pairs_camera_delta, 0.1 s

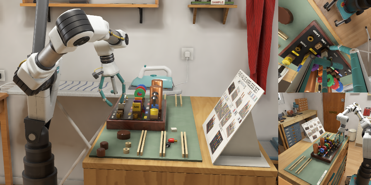R -100 50 1631, 16 90 40, -30 -34 89, 59, tips 0 54 154, 23 13 199, -24 14 198. Base. Camera 527, 1 -97 -23

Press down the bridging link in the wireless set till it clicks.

position x=+0 y=+13 z=+2 rotation rx=-0.4 ry=-0.2 rz=+0.5 thumb thumb_x=+0 thumb_y=+0 thumb_z=+0 index index_x=+0 index_y=+0 index_z=+0 middle middle_x=+0 middle_y=-1 middle_z=+4 | base forward=+0 left=+0 turn_left=+0.0
